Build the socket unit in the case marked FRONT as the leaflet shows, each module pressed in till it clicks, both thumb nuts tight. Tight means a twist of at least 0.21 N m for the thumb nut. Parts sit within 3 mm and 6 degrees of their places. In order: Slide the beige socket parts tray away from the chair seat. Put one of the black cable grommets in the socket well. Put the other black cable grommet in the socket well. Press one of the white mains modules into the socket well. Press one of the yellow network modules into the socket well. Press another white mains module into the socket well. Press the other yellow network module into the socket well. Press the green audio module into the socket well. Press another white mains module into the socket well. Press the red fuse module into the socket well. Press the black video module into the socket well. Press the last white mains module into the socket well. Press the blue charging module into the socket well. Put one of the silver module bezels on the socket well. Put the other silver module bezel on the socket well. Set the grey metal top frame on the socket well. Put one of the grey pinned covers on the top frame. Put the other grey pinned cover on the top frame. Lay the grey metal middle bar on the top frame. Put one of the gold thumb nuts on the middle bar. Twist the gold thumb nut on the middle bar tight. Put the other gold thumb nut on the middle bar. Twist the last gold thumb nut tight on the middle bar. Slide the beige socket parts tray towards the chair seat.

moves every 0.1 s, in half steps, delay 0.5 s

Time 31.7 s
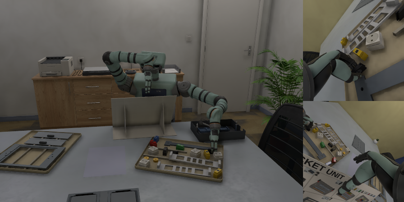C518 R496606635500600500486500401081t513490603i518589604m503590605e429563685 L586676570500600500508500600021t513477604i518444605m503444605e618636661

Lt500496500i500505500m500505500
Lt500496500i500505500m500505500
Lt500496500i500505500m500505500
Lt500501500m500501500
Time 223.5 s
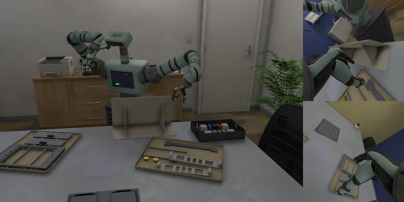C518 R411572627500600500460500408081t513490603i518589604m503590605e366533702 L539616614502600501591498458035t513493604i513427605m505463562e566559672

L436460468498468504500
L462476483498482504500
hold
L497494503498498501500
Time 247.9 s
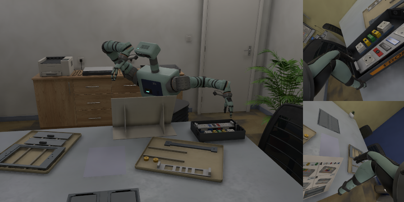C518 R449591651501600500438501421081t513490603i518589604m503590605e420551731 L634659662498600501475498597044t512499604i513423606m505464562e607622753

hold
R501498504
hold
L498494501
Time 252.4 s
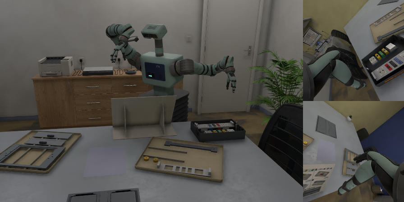C518 R450562652500600500438500421081t513490603i518589604m503590605e428523736 L634614661496600499476500597043t512499604i513423606m505464562e623599751

L431518370471516530500e515562400
L415512357468518533500e508566386
L396496347465518533500e498562368
L378478341463518531500e489552354
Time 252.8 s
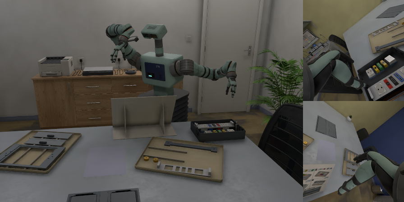C518 R450562652500600500438500421081t513490603i518589604m503590605e428523736 L628620645480597489481507598043t512499604i513423606m505464562e626606742

L362458342461518528500e478538345
L347440349460520527500e466522340
L322450378473526521500
L290490427498538513500
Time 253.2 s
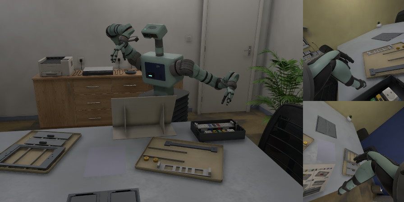C518 R450562652500600500438500421081t513490603i518589604m503590605e428522736 L611623615455585474490525596043t512498604i513423606m505464562e630618720

L271518469514546504500e430494368
L278522495519548492500e423482376
L299516511517546483500e424460383
L330512519515540474500e430442397
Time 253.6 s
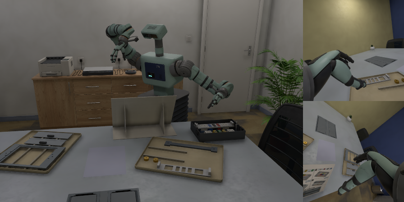C518 R450562651500600500438500421081t513490603i518589604m503590605e428523737 L578614580433565464498547588043t512498604i513423606m505464562e626626686

L364510519510532468500e435428408
R501496504 L397506512506524464500e439420423
L432502500503514461500e445414436
L464496489500506460500e454410450
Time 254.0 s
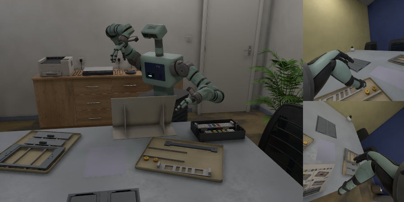C518 R449562652500600500438500421081t513490603i518589604m503590605e428522737 L530619574427568495529538588043t512498604i513423606m505464562e611624657

L493490477497498460500e467410465
L520482465494492463500e474412475
L540474458494486465500e484418487
L556466455492482470500e489424493
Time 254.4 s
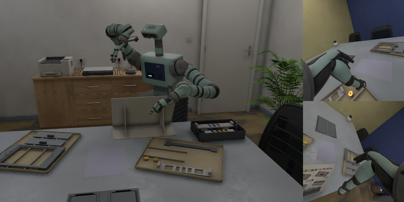C518 R449562652500600500438500421081t513490603i518589604m503590605e428522737 L503622577447584514554521581043t512498604i513423606m505464562e597609637

L567462456492478472500e494432500
L573460459493476477500e497438503
L575460462494476481500e502450506
Re499504496 L573464469497478484500e504460507
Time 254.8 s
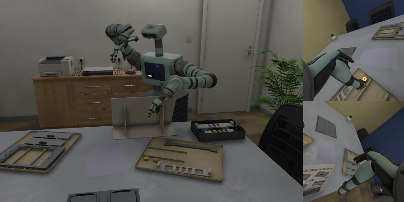C518 R449562652500600500438500421081t513490603i518589604m503590605e428522737 L504621570472595511556506583043t512498604i513423606m505464562e590589629

L567468474497480487500e502464509
L558472479497482490500e504476507
L546474487496486493500e505484506
L538480492498488494500e501484504
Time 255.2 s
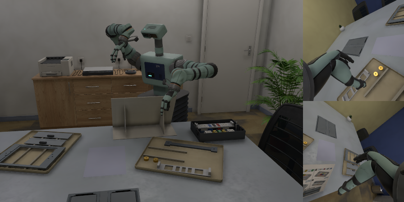C518 R450562652500600500438500421081t513490603i518589604m503590605e428522737 L519614560490599504542501591043t512498604i513423606m505464562e589574629

L524486498
L510492502500498497500
hold
L500496503
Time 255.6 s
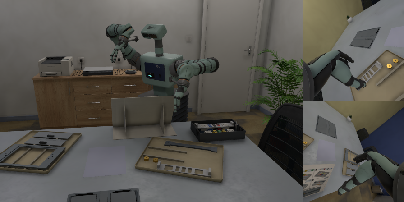C518 R449562652500600500438500421081t513490603i518589604m503590605e428522737 L534608554498600501529500596043t512498604i513423606m505464562e591566631

hold
hold
hold
L500498503
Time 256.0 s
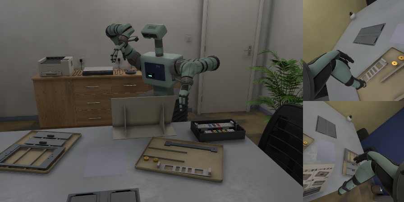C518 R450562652500600500438500421081t513490603i518589604m503590605e428522737 L538606553500600500524500597043t512498604i513423606m505464562e592563632

R498506501e498510494 L498506501e496516495
R497520500e495524491 L497520503e498536491
R497536500502500499500e491538489 L497534503e499552490
R497546500e488546489 L497544500e501558489
R496552501e485550489 L500552500e502562490
R497548503e485550489 L500548503500500500500e502560490
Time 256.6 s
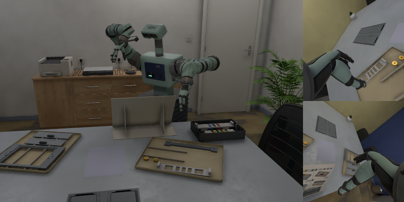C518 R450562652500600500438500421081t513490603i518589604m503590605e428522737 L539606552500600500524500597043t512498604i513423606m505464562e592563632

R500540503e488548489 L501540504e499554490
R501540504e490548488 L498538504500500500500e498552491
R500538506502500499500e488548486 L500538503e498552491
R498536504e490546488 L500536503e498550491
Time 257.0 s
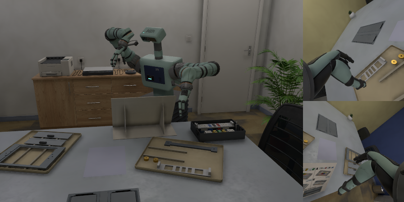C518 R449570651501600501438501421081t513490603i518589604m503590605e426529735 L538614552501600501524499597043t512498604i513423606m505464562e593573631

R500538503e490546488 L500534503e499548493
R501538504e488548486 L500536506e499550493
R501534504e490546488 L501532504e499546493
R502532506498500501500e490546488 L501532504e498544494
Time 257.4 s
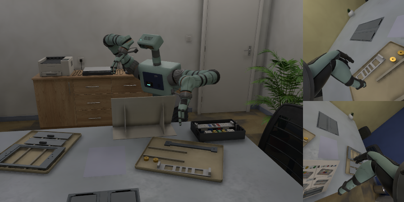C518 R449581651501600500438501421081t513490603i518589604m503590605e423540733 L538626552501600501524499597043t512498604i513423606m505464562e594585630

R502528506e491546489 L501528504e498544494
R501518507e495544491 L502516506e499542496
R502506509e498528494 L502502506498500501500e499528498
R504496507498500501500 L501492504e499512498
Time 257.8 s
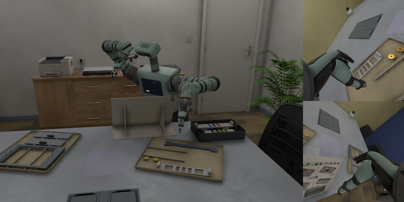C518 R449590651501600501438502421081t513490603i518589604m503590605e420550731 L538635552501600501524499597043t512498604i513423606m505464562e595595629

Le496502495
R502498506
L500502503
hold
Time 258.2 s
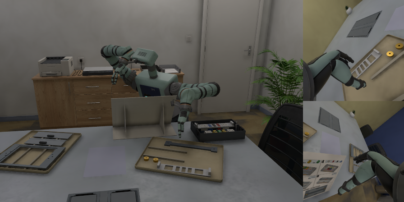C518 R449597651501600500438501421081t513490603i518589604m503590605e418560730 L538642552501600501524499597043t512498604i513423606m505464562e595604629

L500510487
L503524463
L505544438
L507560415
